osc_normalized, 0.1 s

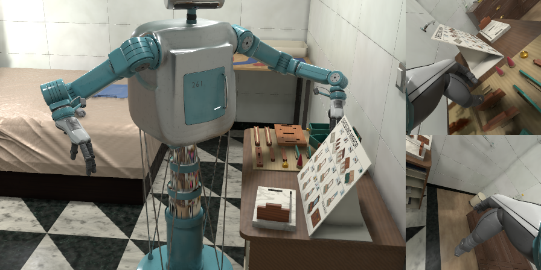R 189 -540 239, -1 1 -100, 100 -1 -1, 96, tips 15 -12 123, 21 106 124, 4 106 125. L 382 467 138, -1 -1 -100, -70 72 0, 34, tips 15 -22 124, 22 -71 125, 4 -71 125. Base. Camera 1348 -1089 832, -70 61 -38, 66 75 1

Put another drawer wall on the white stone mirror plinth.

[0.000, 0.000, 0.000, 0.000, 0.000, 0.000, -1.00, 0.000, 0.000, 0.000, 0.000, 0.000, 0.000, 0.000, 0.000, 0.000, 0.006, 0.011, -0.055, 0.009, -0.001, 0.011, 0.30, 0.000, 0.000, 0.000, 0.000, 0.000, 0.000, 0.000, 0.000, 0.000, 0.000, 0.000, 0.000]
